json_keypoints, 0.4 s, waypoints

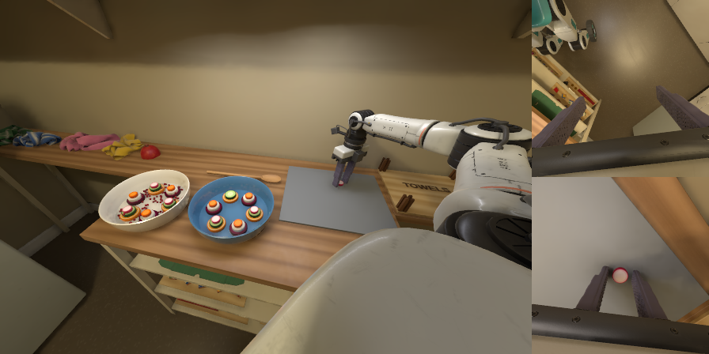R 337 -673 871, 0 0 -100, -29 -96 0, 42. L 304 447 1235, 0 0 -100, 0 100 0, 128. Base. Head -43 38. Camera 133 -59 1337, 58 -54 -61, -68 -73 0
{"right": {"points": [337.3, -673.7, 991.3, 346.4, -643.4, 871.4, 328.4, -703.0, 871.2]}, "left": {"points": [304.1, 447.1, 1354.9, 304.2, 521.1, 1234.9, 304.4, 373.1, 1234.9]}, "base": [0.0, 0.0, 0.000], "head": [-0.752, 0.660]}

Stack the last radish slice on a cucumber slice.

{"right": {"points": [337.1, -673.8, 991.8, 345.5, -646.2, 872.0, 329.1, -700.4, 871.7]}, "head": [-0.750, 0.660]}
